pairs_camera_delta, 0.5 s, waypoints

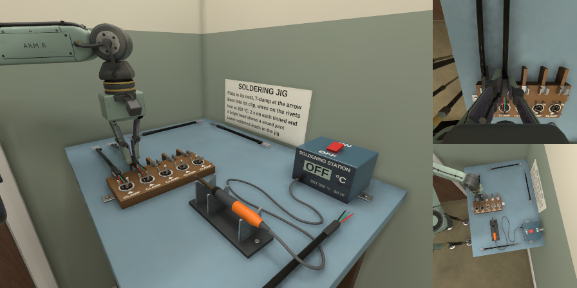R -210 22 547, 0 92 38, 78 -24 58, 10. Base. Camera 283, 0 -92 -38

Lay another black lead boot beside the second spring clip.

position x=+1 y=+9 z=+3 rotation rx=+0.1 ry=+0.6 rz=+0.2 grip=-10 | base forward=+0 left=+0 turn_left=+0.0
